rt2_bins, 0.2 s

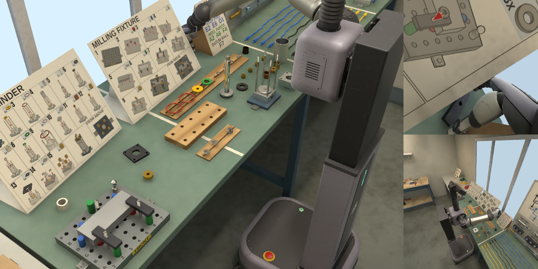R 670 -122 873, 1 -9 -100, 100 10 0, 81, tips 13 -10 103, 20 89 104, 5 90 105, -9 34 55. Base. Camera -346 1196 1819, 44 -62 -65, -82 -57 -1

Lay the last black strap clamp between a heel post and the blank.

0 128 128 123 128 128 128 0 128 128 128 128 128 128 128 128 128 128 128 128 128 128 128
